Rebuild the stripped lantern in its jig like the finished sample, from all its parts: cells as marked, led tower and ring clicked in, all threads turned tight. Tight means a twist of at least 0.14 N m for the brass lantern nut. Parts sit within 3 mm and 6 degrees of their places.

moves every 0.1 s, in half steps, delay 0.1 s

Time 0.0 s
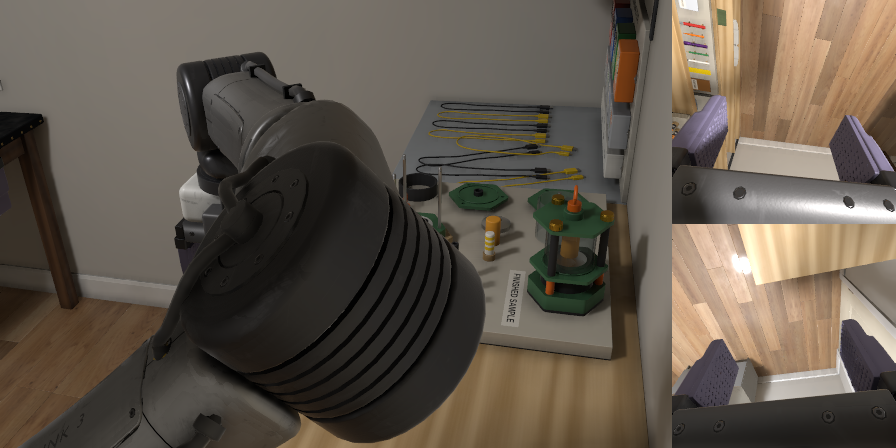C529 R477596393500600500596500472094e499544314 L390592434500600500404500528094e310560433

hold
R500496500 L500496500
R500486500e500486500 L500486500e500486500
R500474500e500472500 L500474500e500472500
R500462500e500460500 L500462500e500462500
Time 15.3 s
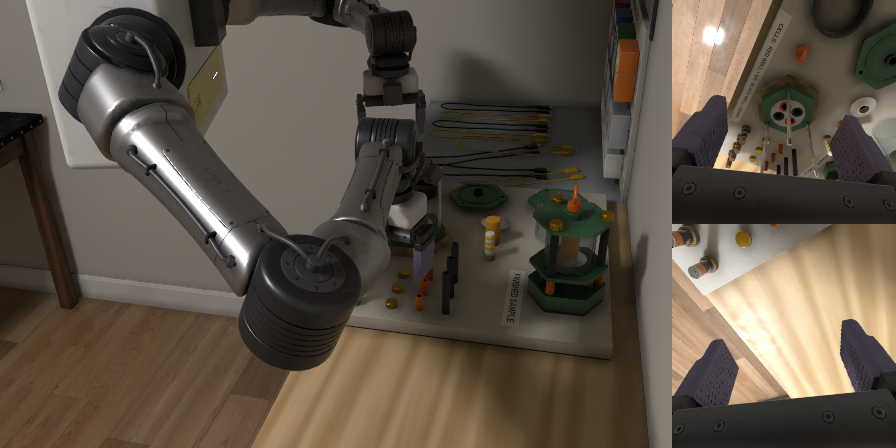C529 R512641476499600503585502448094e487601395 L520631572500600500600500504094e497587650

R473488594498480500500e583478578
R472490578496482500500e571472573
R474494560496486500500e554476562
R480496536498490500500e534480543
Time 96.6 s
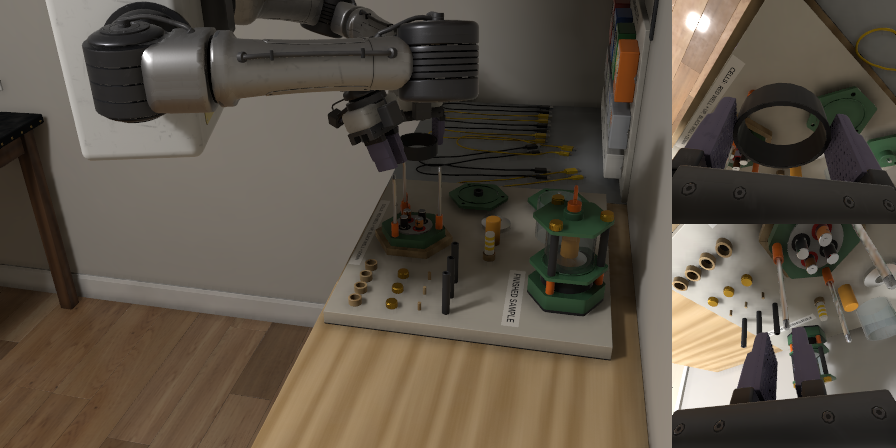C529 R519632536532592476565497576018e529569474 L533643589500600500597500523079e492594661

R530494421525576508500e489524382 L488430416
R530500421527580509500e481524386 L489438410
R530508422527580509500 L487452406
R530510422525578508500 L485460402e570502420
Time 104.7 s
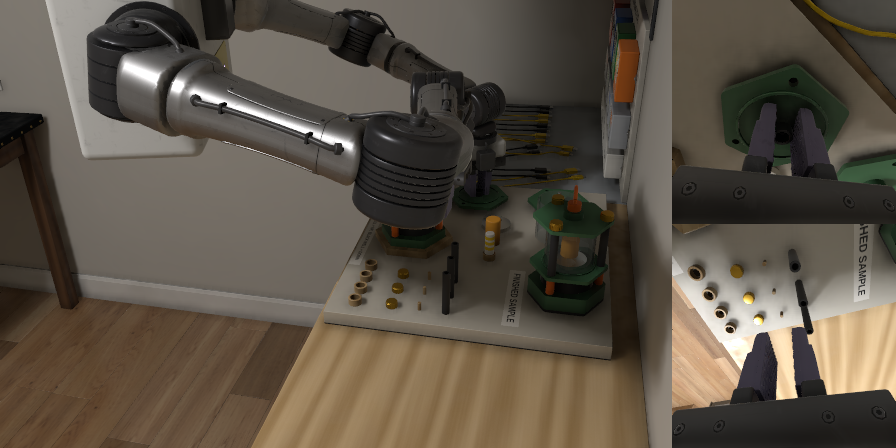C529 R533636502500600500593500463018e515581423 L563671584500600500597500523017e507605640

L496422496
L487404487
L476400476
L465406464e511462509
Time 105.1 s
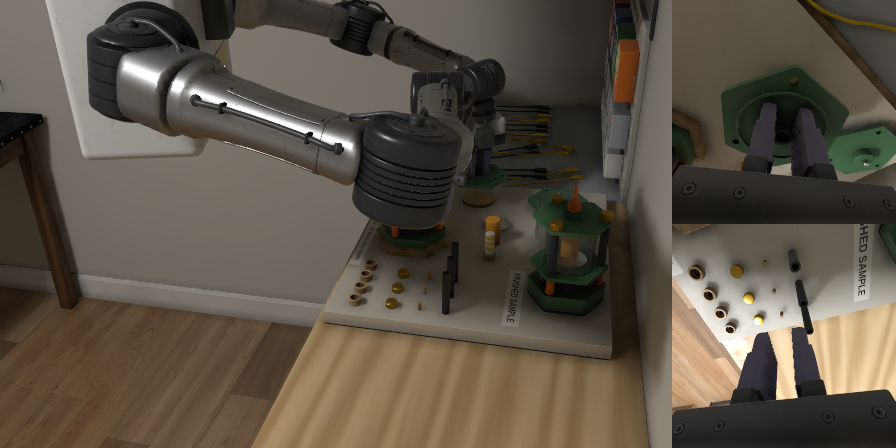C529 R533636502500600500593500463018e515581423 L562656583500600500597500523017e508599644

L454416453
L445426446
L438438438
L434448433
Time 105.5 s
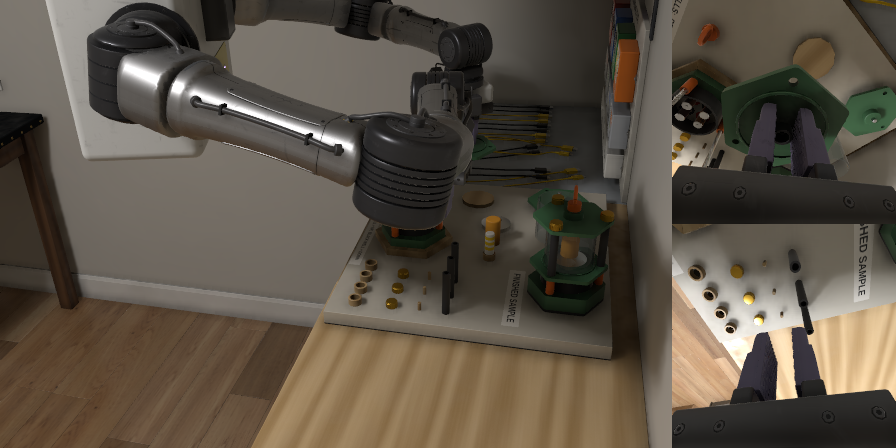C529 R533636502500600500593500463018e515581423 L552638574500600500597500523017e511593644

L431456429
L429464427
L429478425
L432492431
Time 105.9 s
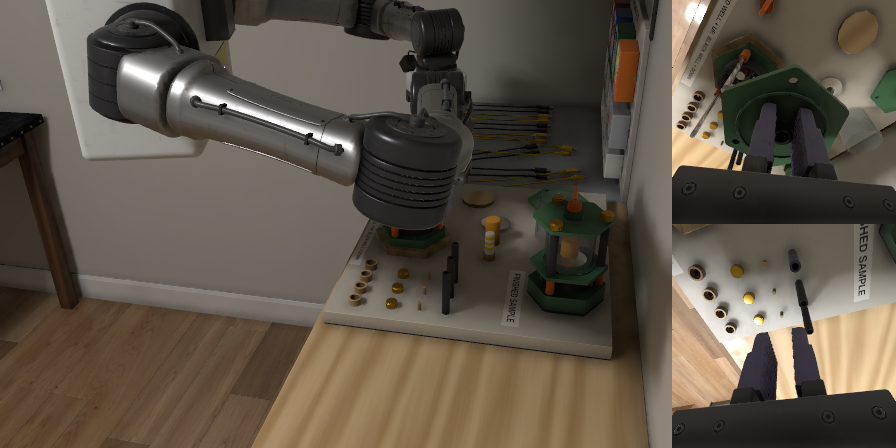C529 R533636502500600500593500463018e515581423 L538628559500600500597500523017e516592637

L452512453
L476526478
L493522493
hold
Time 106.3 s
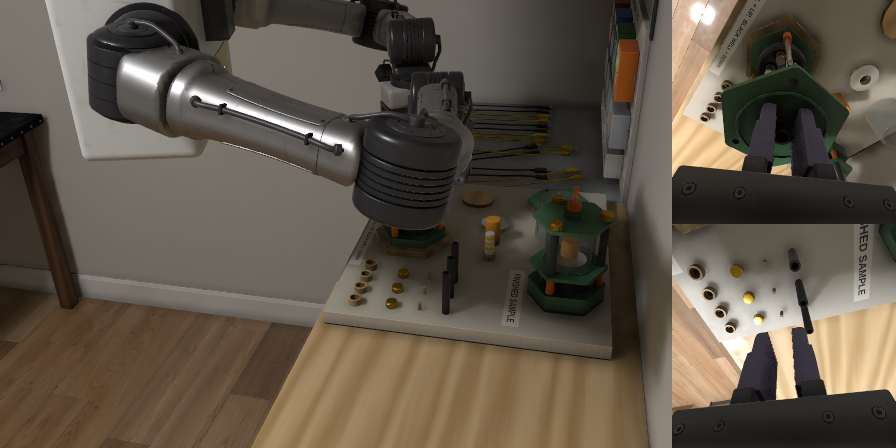C529 R533636502500600499593500463018e515581423 L528630549500600500597500523017e519596629

hold
hold
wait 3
L500510500
L500522500
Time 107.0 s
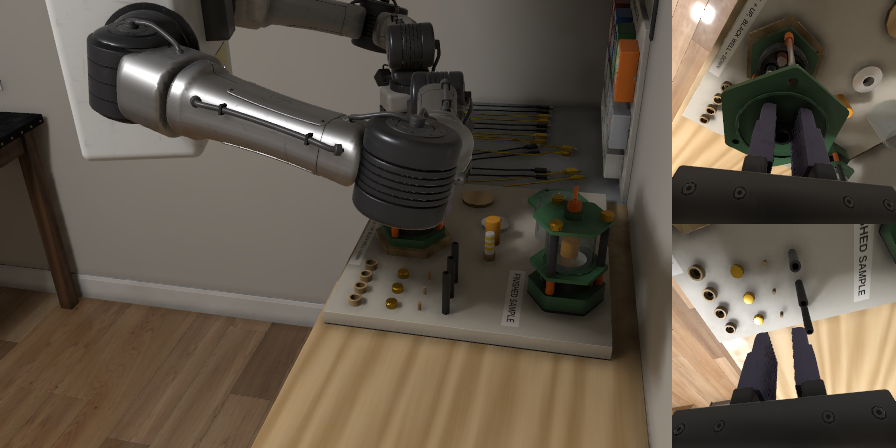C529 R533636502500600500593500463018e515581423 L527631549500600500597500523017e519596629

L500524502
L500518500
L500514500
L500512500
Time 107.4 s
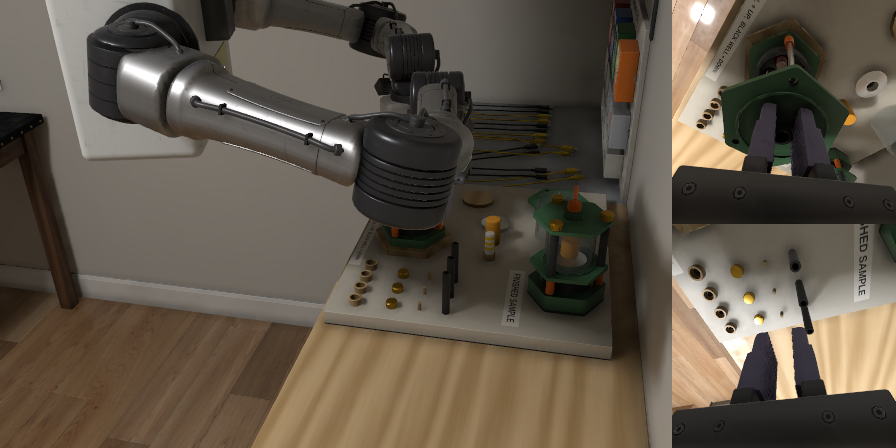C529 R533636502500600500593500463018e515581423 L527635549500600500597500523017e518599629

L500510502500498500500
L500506502500496500500
hold
hold
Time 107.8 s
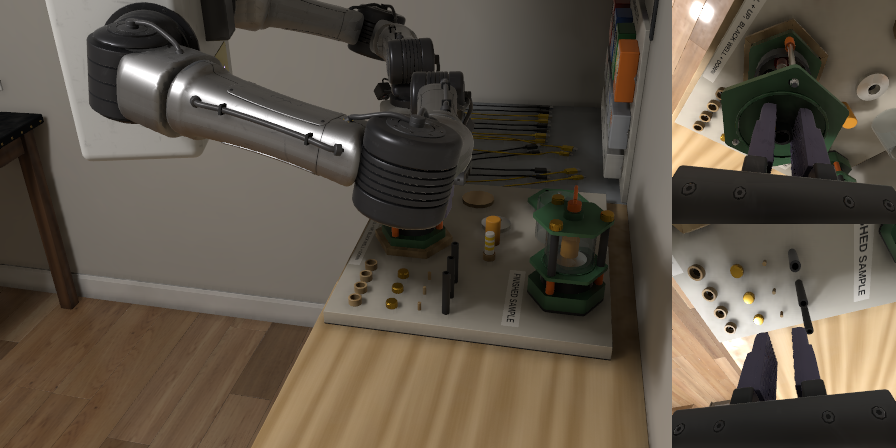C529 R533636502500600500593500463018e515581423 L527637549500600500597500524017e517600630

L498502500500504500500
L498502500500508500500
L500502498
hold
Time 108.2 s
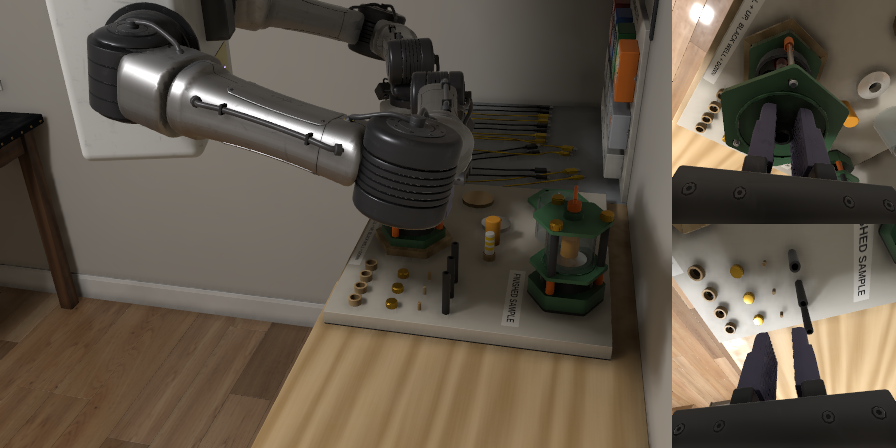C529 R533636502500600500593500463018e515581423 L527637549500600500598500521017e517600630

L500502498500496500500
L500500498500492500500
L502500500
hold
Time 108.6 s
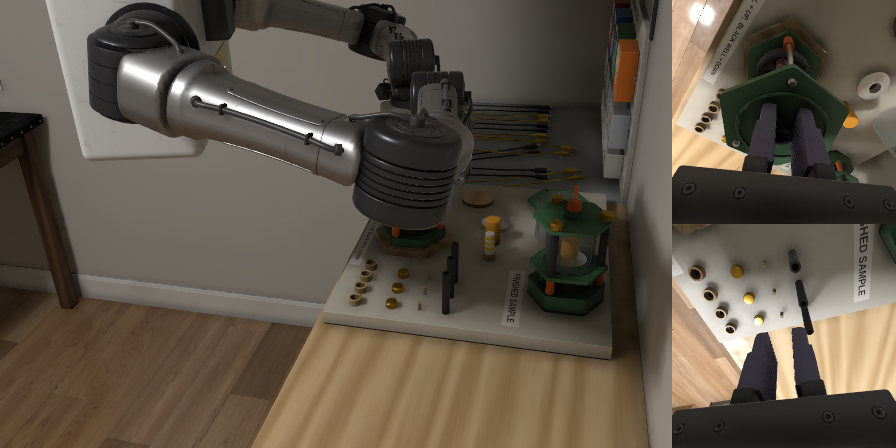C529 R533636502500600500593500463018e515581423 L527637549500600500597500523017e517600629

L502502502498500500500
L502502502498504500500
L500504500500502500500
L498504500502496500500
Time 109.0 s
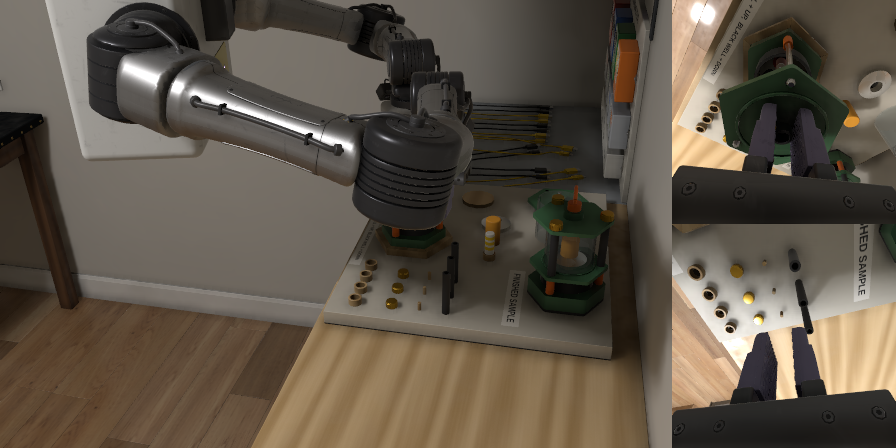C529 R533636502500600500593500463018e515581423 L528638549500600499598500521017e517600630

hold
L500502500
hold
hold
R506490505 L500520500
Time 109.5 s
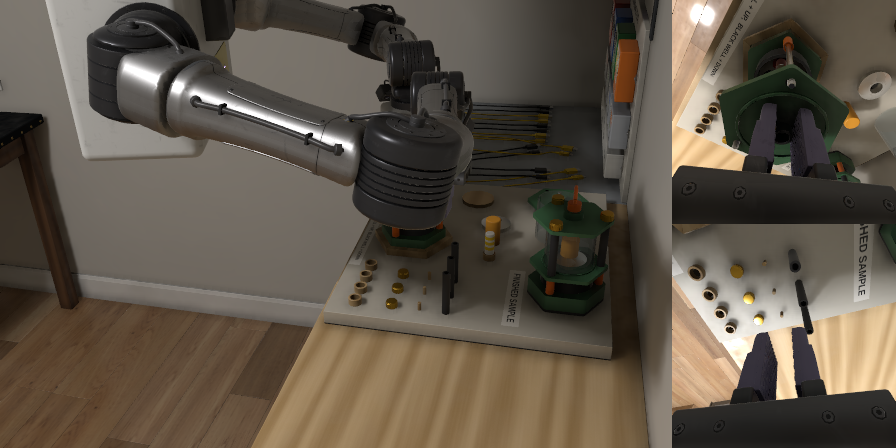C529 R533636502500600500593500463018e515581423 L527638549500600500598500522017e517600630

R513482513500502500514 L500542500
R531496529500504500500 L500558500
R550520547500504500500 L500562500e488522501
R561538556500506500500 L500560500
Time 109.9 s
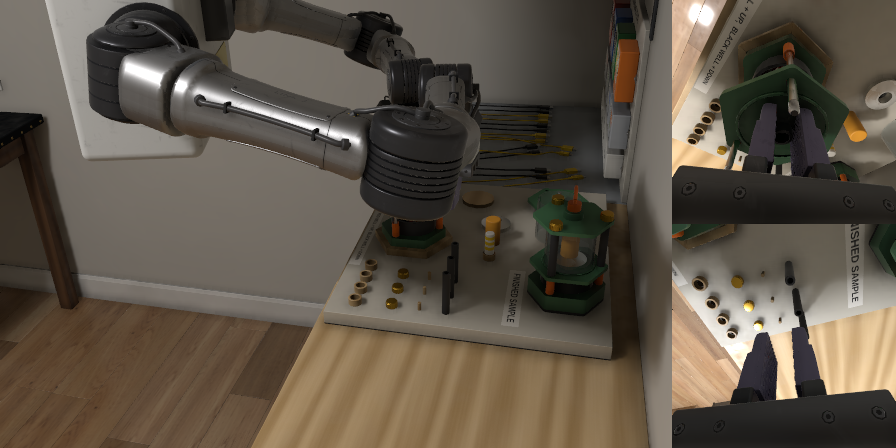C529 R538635506500600500592500462018e517581426 L527647549500600500598500522017e516603630

R563544558500506500500 L500554500
R561552558500506500500 L500542500
R559554556500506498500 L500528500500498500511
R555558552500506498500 L500514500
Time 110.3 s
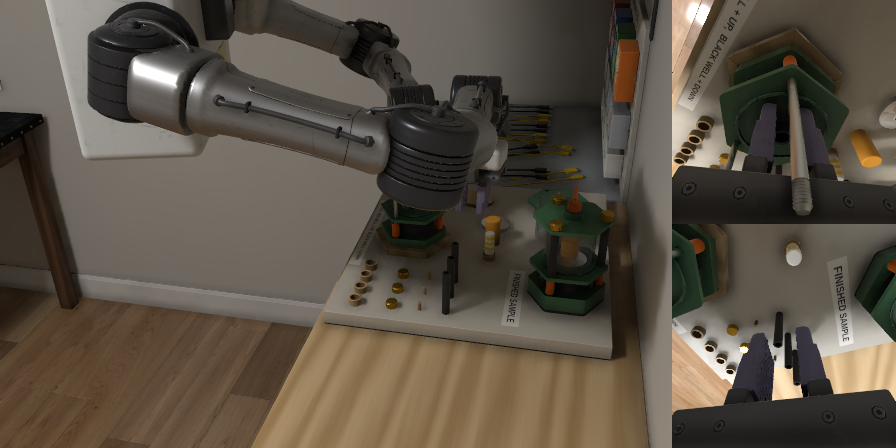C529 R551645519499600499591501458029e523586441 L527658549500600500598500522017e513608629

R548558545
R529552529
R513540513
R504524502
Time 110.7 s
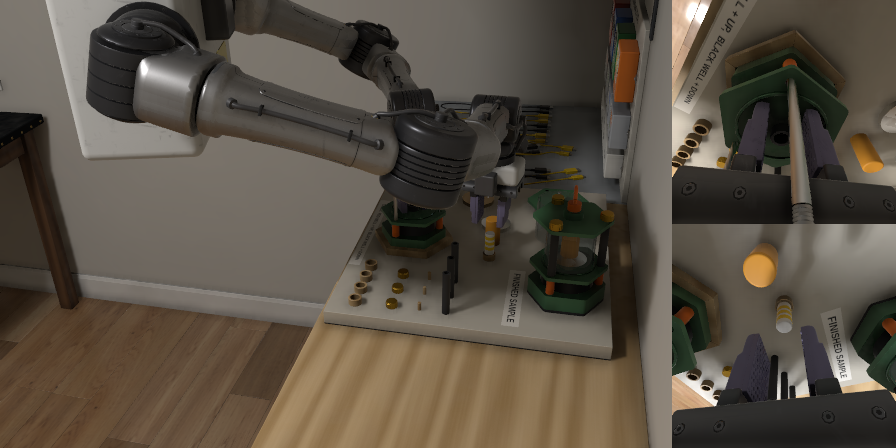C529 R559656527499600499590500456032e524592454 L528659549500600500597500523028e513609629

hold
R500500498500502500500
R500500498
R500504500 L500496500
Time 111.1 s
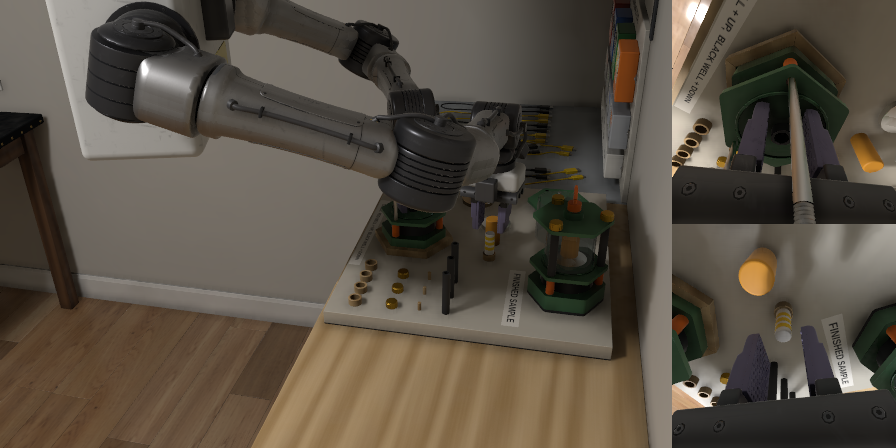C529 R559658527500600499589500455032e524594455 L528659549500600500597500523028e513609629

R500516500e500502504 L500476500
R500528500e497508506 L500450500
R500534500e495514506 L500422500
R500532502500500500468 L500402502
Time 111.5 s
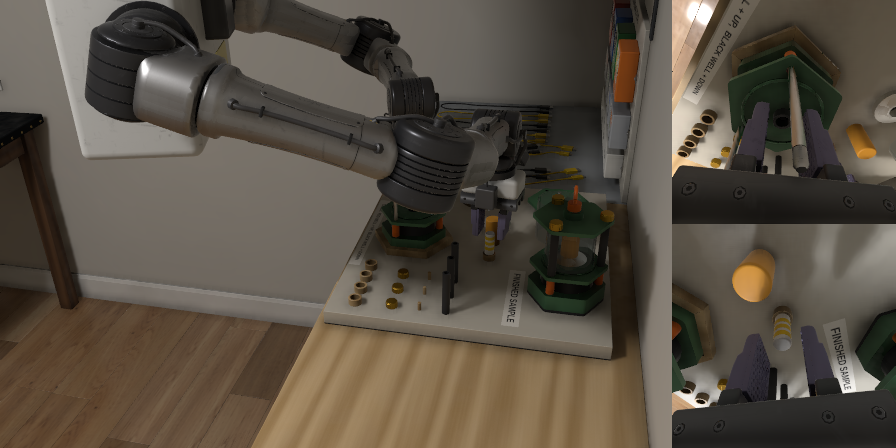C529 R559662527500600499589500455032e524595456 L527652549500600500597500523028e514606629

R500520500 L501404512500502500500
L501420526500504500500
L504446559500506500500
L507468591500510500500
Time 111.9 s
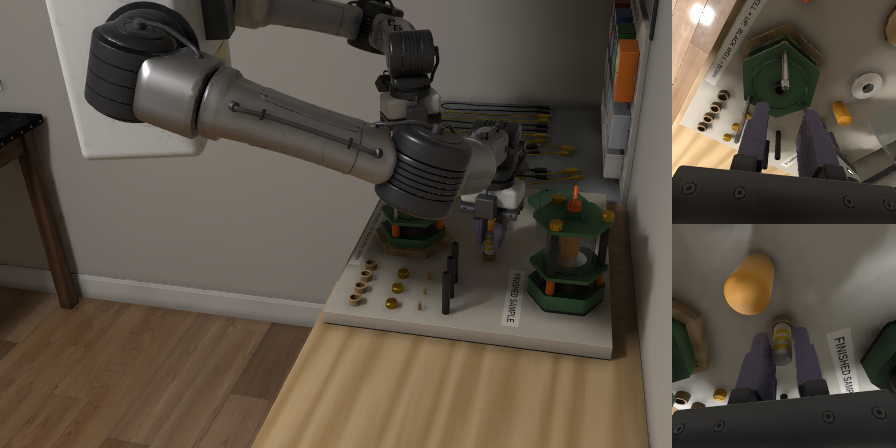C529 R559666527500600499589500455016e523597457 L528633553500600500598500521028e517597632

L507486609500512500500
L507498611500514500500
L507510609500514500500
L506518603500512500500
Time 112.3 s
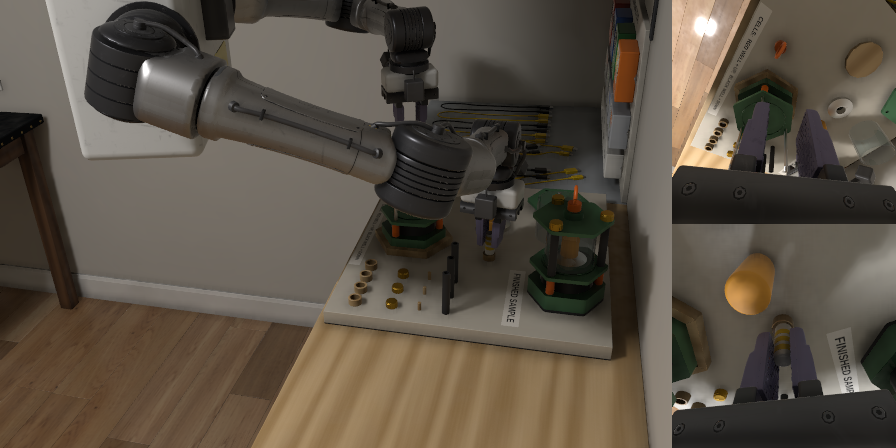C529 R559666527500600499589500455015e523597457 L529630575501600500599500512028e505591651

L505524577500508500500
R500500500 L504526547502506500500
L504518520
hold
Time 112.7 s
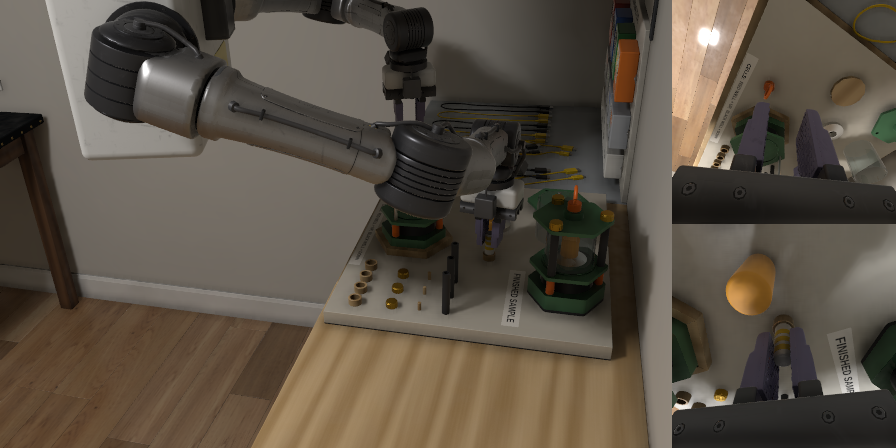C529 R559666527500600499589500455015e523597457 L530635590500600500600500506028e493588662

hold
hold
R500478500
R498452502
R496422504
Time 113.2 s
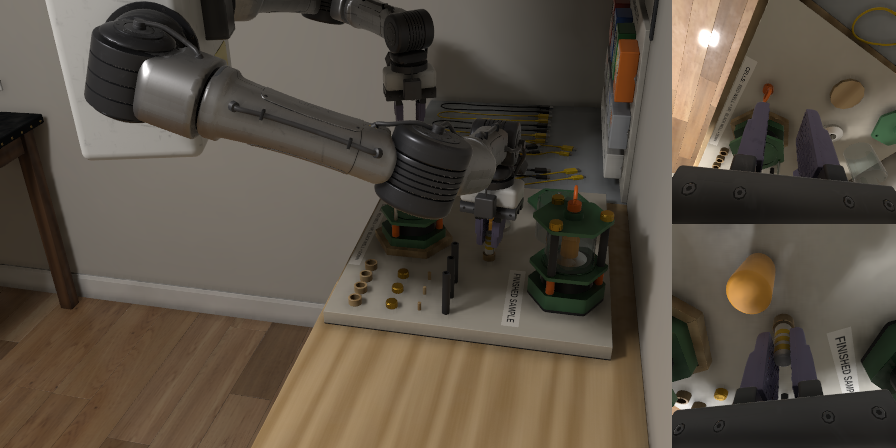C529 R559664527500600499589500455015e523597457 L530636590500600500600500506028e492588662

R491404507 L500498500
R481396512e513446489 L507490495
R468400519e513444495 L517484486500498500540
R455408528 L538502465500494500540
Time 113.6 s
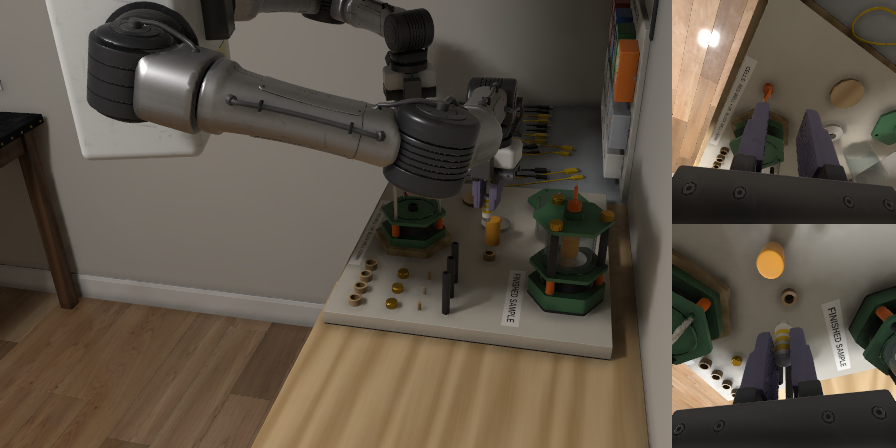C529 R557646528500600500589500455015e526587454 L531635590500600500600500506028e493588662

R442418537 L557526449500492500540
R429436543 L566546440498490500540e558528439
R421454547 L568552440498490500536
R419492550 L568556442500490500500
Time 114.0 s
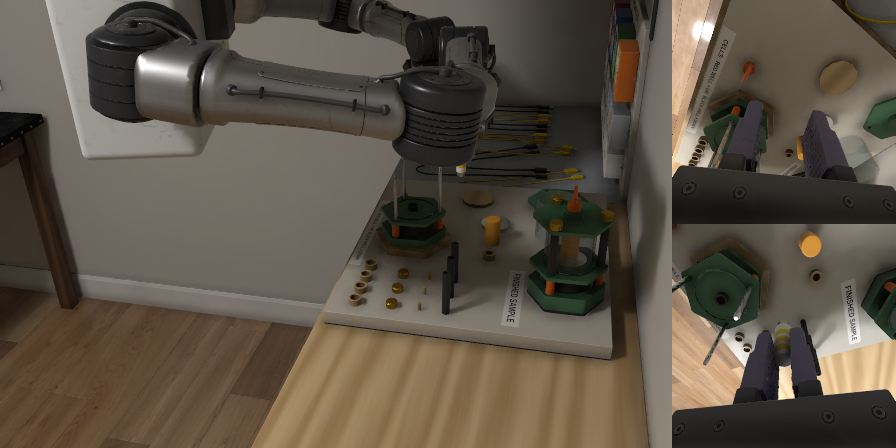C529 R545628536500600499589500455015e528579456 L541639580500600500599500511043e503592653

R425530547 L566558440500492500500
R442566535e497536532 L566562442500492498500
R464584521 L564564444500490498500
R485578509 L562566446500490498500
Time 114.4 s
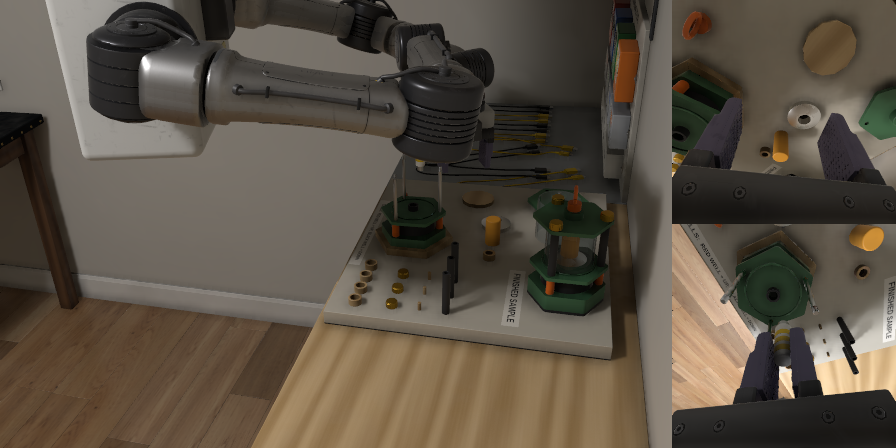C529 R530633545500600499589500455015e528582464 L556651568500600500598500518070e513599637

R496556502 L553566451500492498500
R500528500 L535560469
L517548486
L506526499
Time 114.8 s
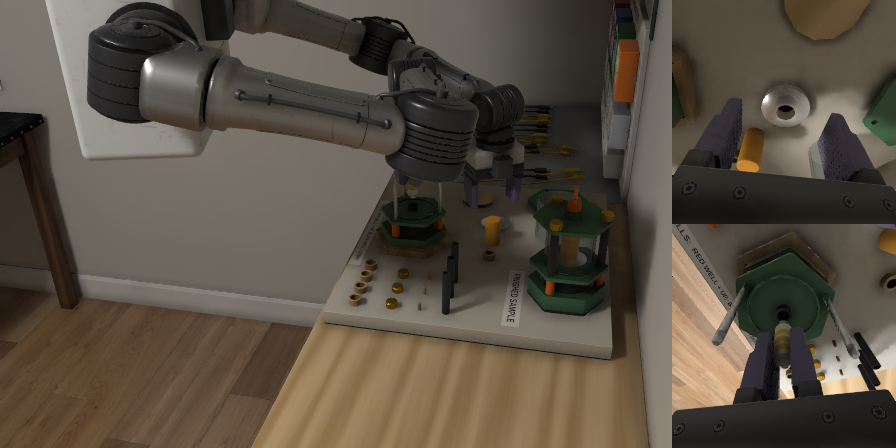C529 R528645546500600499589500455015e526589465 L566664558500600500597500523070e518606623

L502508500
L500500502500500500500
hold
hold
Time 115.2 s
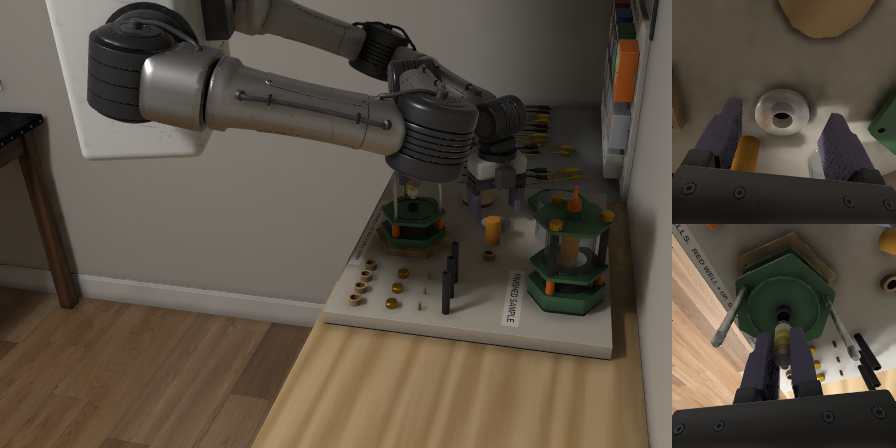C529 R528645546500600499589500455015e526590465 L567668558500600500597500523070e518607621

hold
R500512500 L502512500
R500524500502500498500 L500524500
R500526502 L498528498
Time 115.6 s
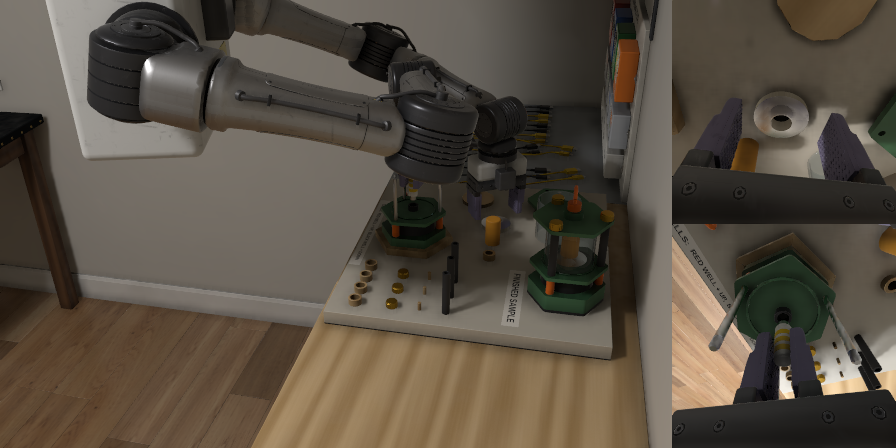C529 R528647546500600499589500455015e526590465 L567669558500600500597500523070e518607621

R500518500 L500524498
L502514500
R500504500
hold
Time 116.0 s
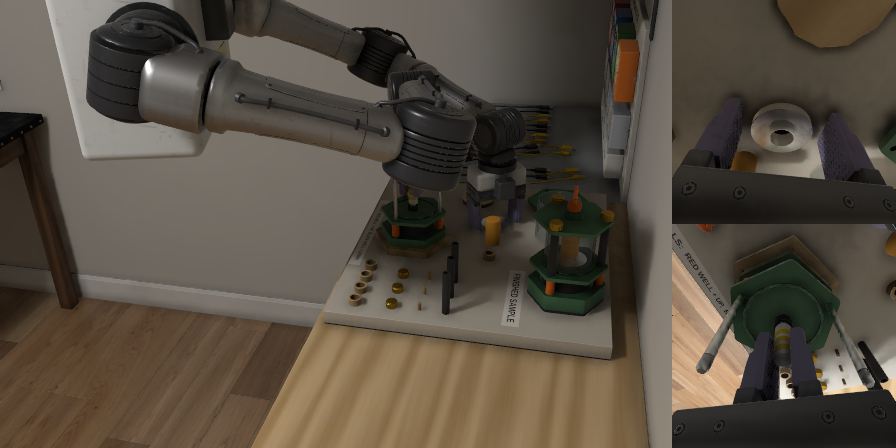C529 R528650546500600500589500455015e526592465 L567674558500600500597500523070e517610620

L500500500500500500479
R500500500
hold
hold
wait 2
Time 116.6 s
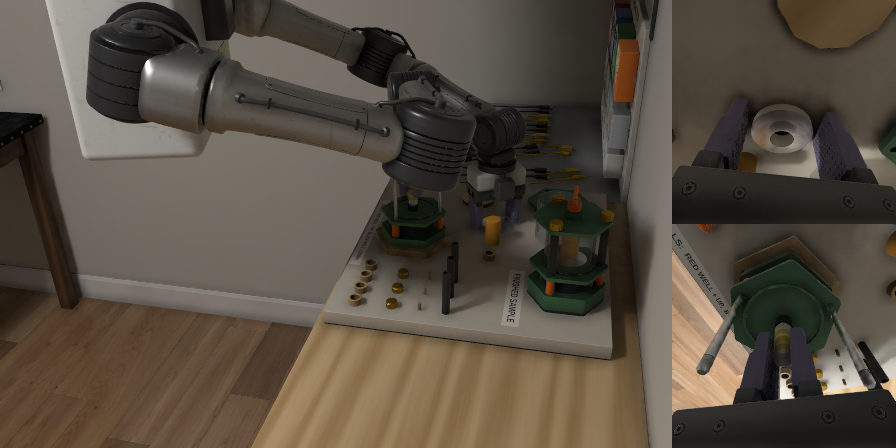C529 R528650546500600500589500455015e526592465 L567674558500600500597500523057e517610620

hold
hold
L500500500500500500495
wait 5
R500508500
R498516498
R498518498
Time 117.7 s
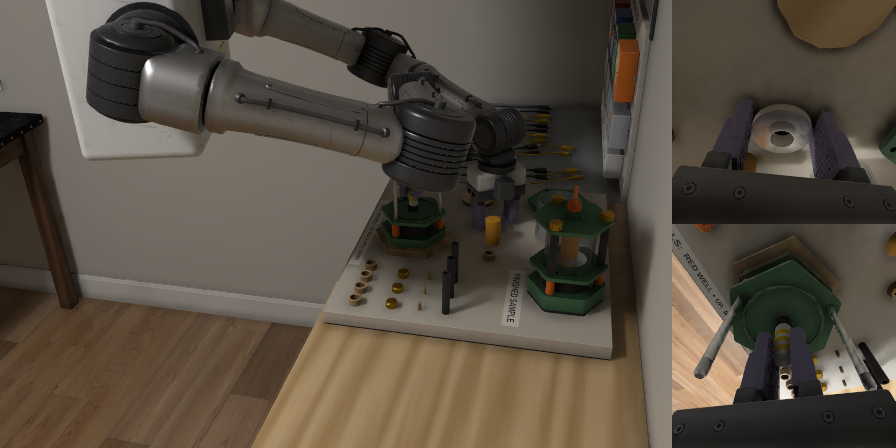C529 R528650546500600500589500455015e525593465 L567674558500600500597500523053e517610620

R496524498
hold
R496524498
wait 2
R498512498
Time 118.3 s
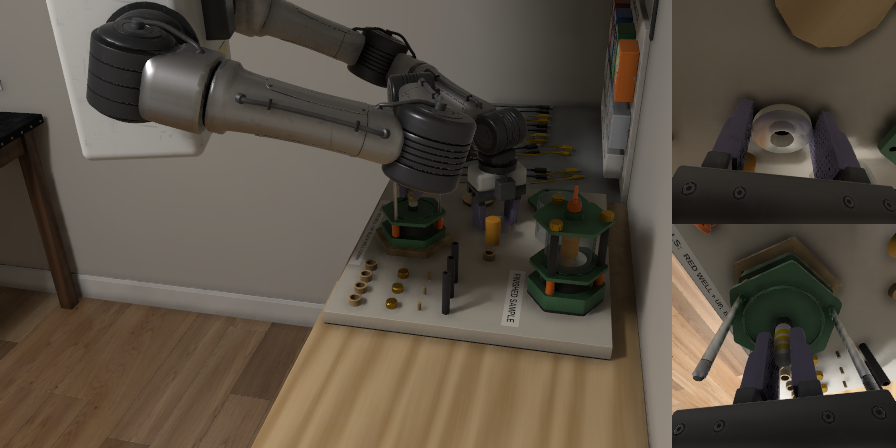C529 R528651546501600501589500455015e525593465 L567674558500600500597500523053e517610620

R500502500500500500512
R500500500
R500500500500500500500
hold
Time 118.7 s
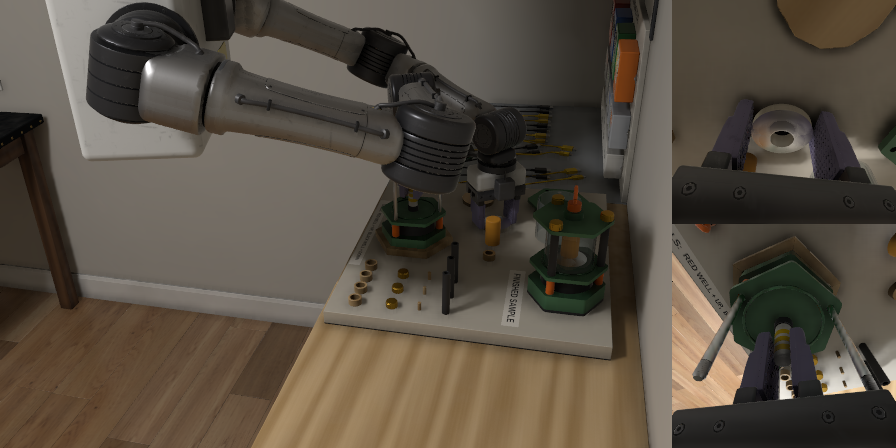C529 R528651546500600500589500455015e525593465 L567674558500600500597500523053e517610620

hold
hold
R500496500 L500496500
R500478500 L500476500
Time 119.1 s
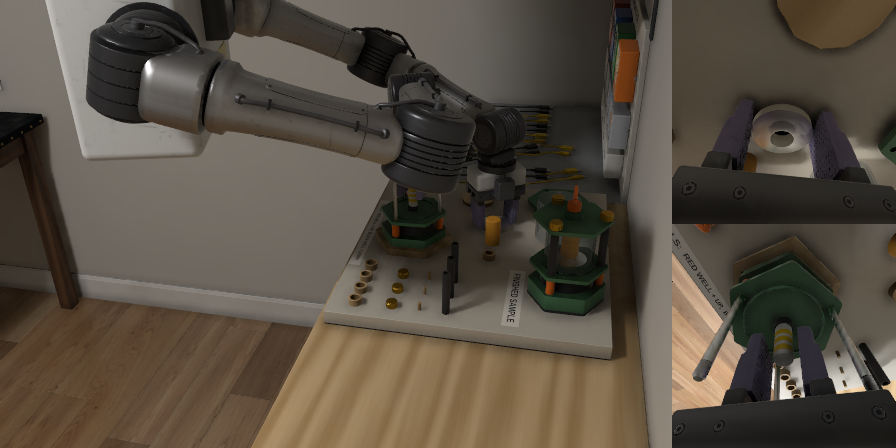C529 R528651546500600500589500455027e525593465 L567674558500600500597500523053e517610620

R500454500 L500452500
R502432500 L498422498e510462519
R502420496 L492402497e512454523
R499432474500498500500 L480394496e510454525
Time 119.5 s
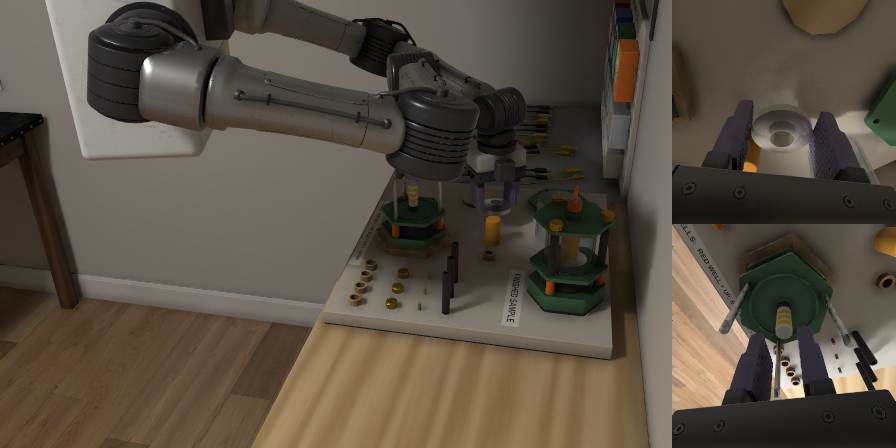C529 R528640546500600500589500455027e527589465 L566661557501600500597500523053e518605622

R493454449500496500500 L467398493
R486474420500494502500e493478423 L451406489
R485486404500492502500e485484404 L437414486
R486498394498492500500e478486397 L421432482
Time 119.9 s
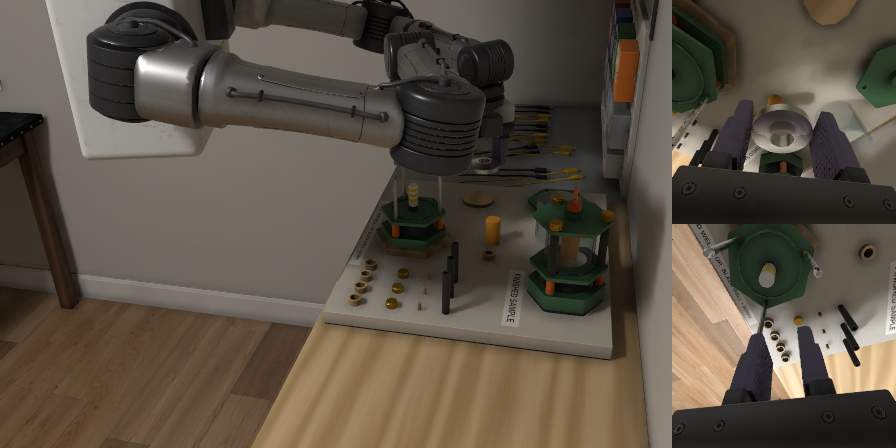C529 R526630534500600501591500458027e527582454 L558640556501600500597499523053e520597627

R484504394498492500500 L408450477
R484510396500492500500 L398472476
R485516404500494502500 L398492476
R487524426498494502500 L412524479
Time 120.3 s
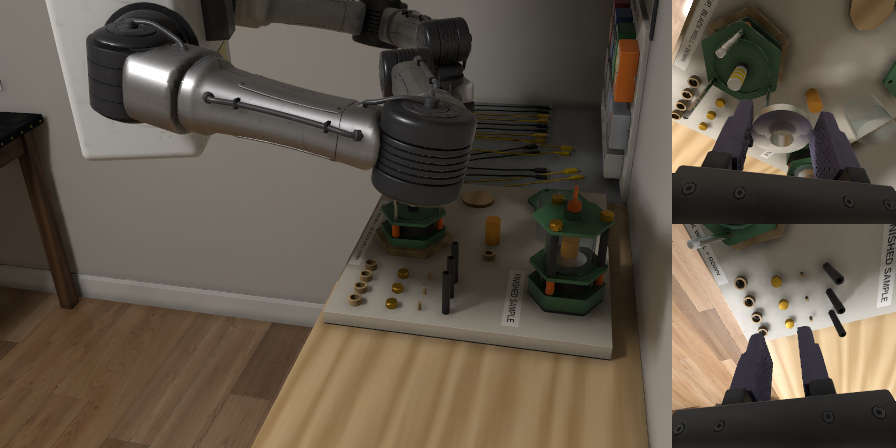C529 R523631512501600501593500463027e520580432 L539630551501600500597499523053e519595630

R492524455 L435548486
R498516482 L465556493
L488548497
L500528500
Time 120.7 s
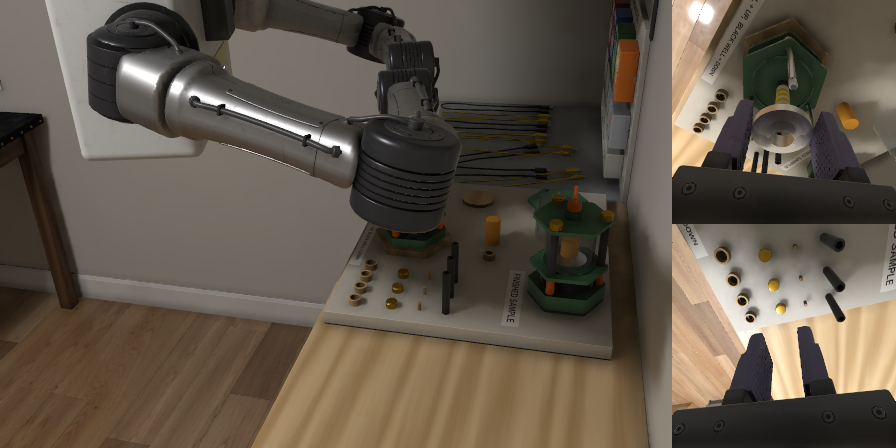C529 R521635503500600500594500466027e515582422 L527640549500600500597500523053e517601630

hold
R500500500 L500502500
hold
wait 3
L500520500
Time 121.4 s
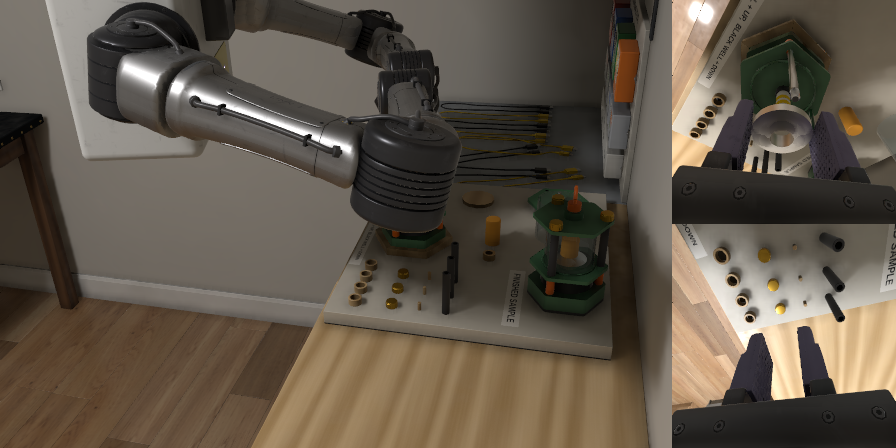C529 R521635503500600500594500465027e515582422 L527642549500600500597500523053e516603630

L502542502
L500556502
L500558500
L500548500
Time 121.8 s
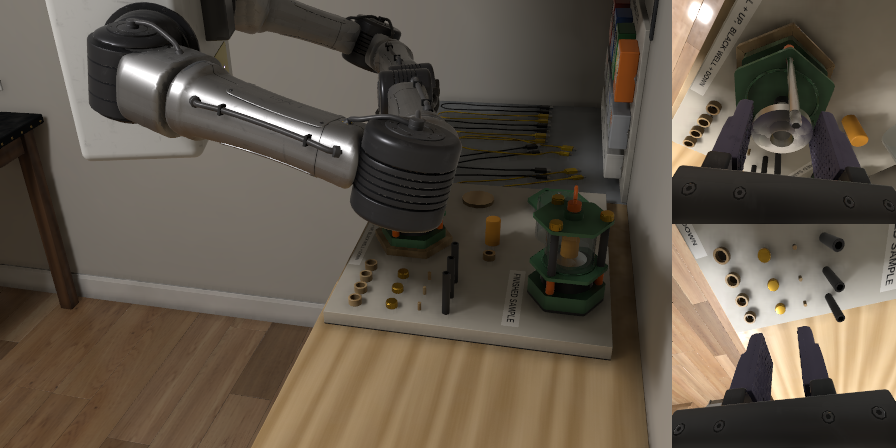C529 R521635503500600500594500465027e515582422 L528649549500600500597500523053e514606630

L500530500e494508501
L500514500e498500502
Le500498502
hold
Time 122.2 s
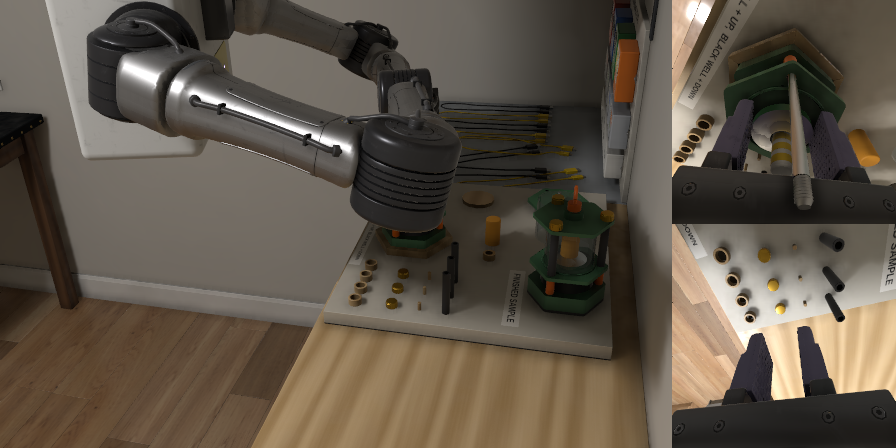C529 R521635503500600500594500465027e515582422 L527657549500600500597500523053e513609629

hold
L500504500
L500508500500500500510
L500508500498500500508
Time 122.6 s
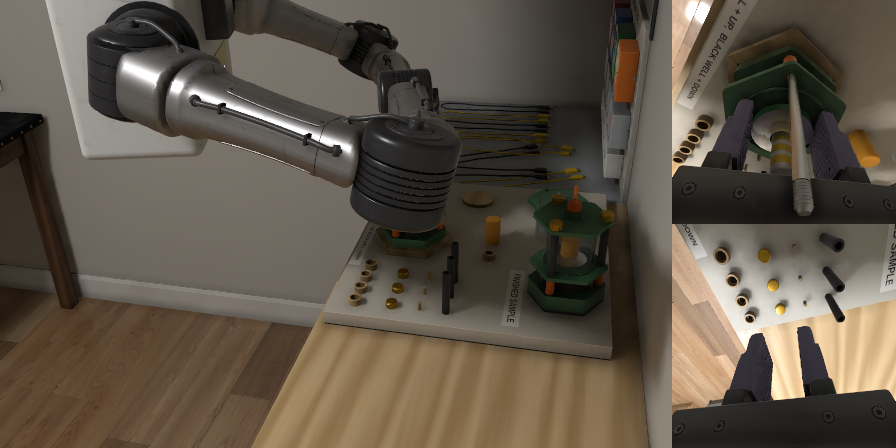C529 R521635503500600500594500465027e515582422 L527657549500600500597500523053e513609629

hold
hold
hold
hold
hold
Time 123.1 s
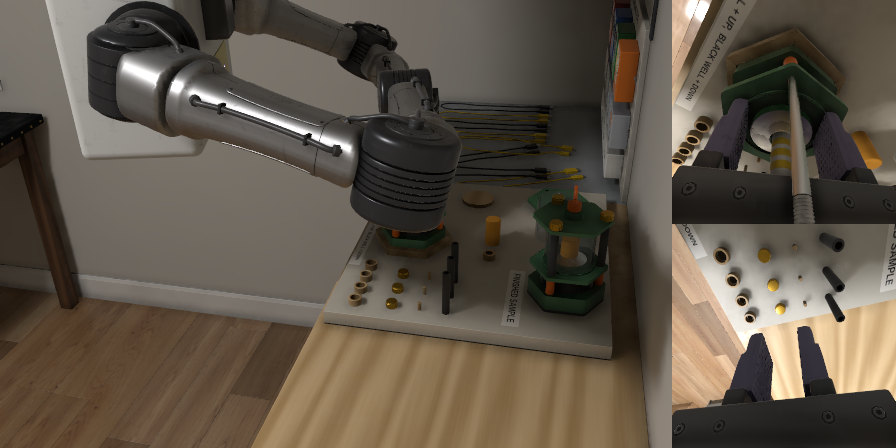C529 R521635503500600500594500465027e515582422 L527658549500600499597500523061e512609630

hold
R504490500 L500478500
R512484503496498502500 L500452500
R531500511488496503500 L502422502
R550522519481494506500 L503408508
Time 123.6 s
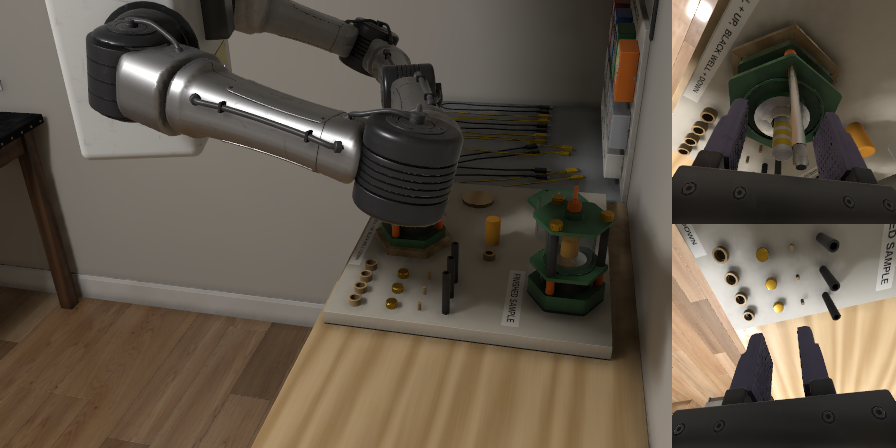C529 R523634503499600497594500466027e515580423 L527651549500600499597500523061e513607630

R562540522475492508500 L511406529502502500500
R566548522473492507500 L519420550502504500500
R560552522475492508500 L529444573500506500500
R551552517479494506500 L535468590500508500500
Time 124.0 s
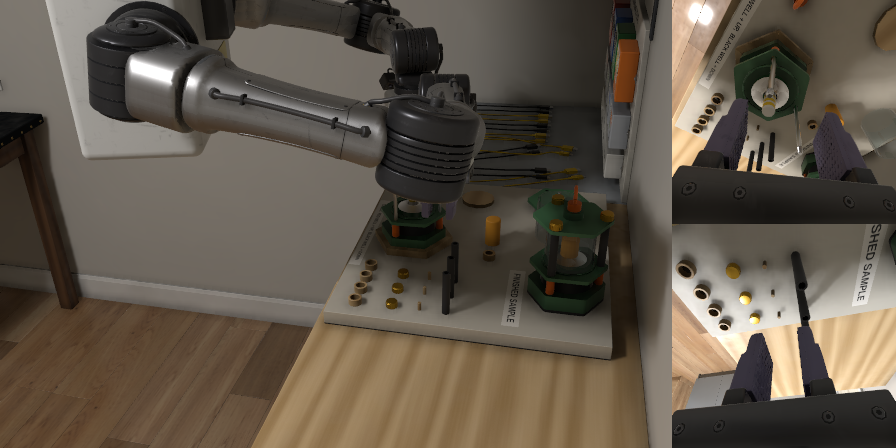C529 R536642508494598480596500471027e522582437 L530633556501600499598499521061e515597635

R531546509488496503500 L539490598500510500500
R512534503 L539502598500510500500
R502520500 L539512596500510500500
L539520596502508500500
